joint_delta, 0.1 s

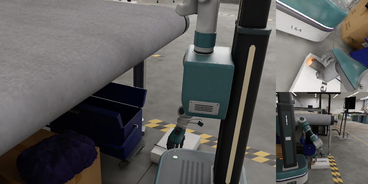R joints -42 26 19 87 75 -59 -107, 121 -349 105, -5 -11 -99, 41 90 -12, 43, tips 15 19 124, 21 77 126, 4 77 125, -12 79 122, -28 81 109. Torso joints 243. Camera 68 1055 1170, 18 -87 -45, -98 -21 1

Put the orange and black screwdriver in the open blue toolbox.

R520496490464501508478487t500508500i500491500m500490500r500490500l500490500
